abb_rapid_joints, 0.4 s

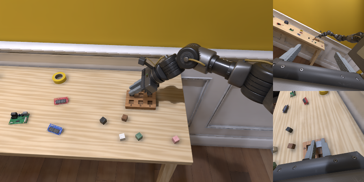R joints -5 70 13 65 -49 3 -125, 483 -758 49, 71 -1 -70, -1 -100 0, 19. L joints 33 42 -18 121 -55 22 -102, 451 115 268, 5 -100 -7, -97 -7 22, 110. Torso joints 709. Camera 444 -229 672, 3 -64 -76, -100 -5 1
T_ROB_R: MoveAbsJ [-5.0,70.1,13.0,65.1,-49.0,3.3,-124.5], vmax, fine, tool0;
T_ROB_R: g_MoveTo 18.9;
T_ROB_L: MoveAbsJ [33.2,41.6,-18.4,121.2,-55.1,22.1,-101.7], vmax, fine, tool0;
T_ROB_L: g_MoveTo 110.0;
Set_torso [708.6];

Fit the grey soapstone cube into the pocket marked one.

T_ROB_R: MoveAbsJ [-4.3,69.5,11.8,64.2,-48.2,3.5,-125.3], vmax, fine, tool0;
T_ROB_R: g_MoveTo 0.0;
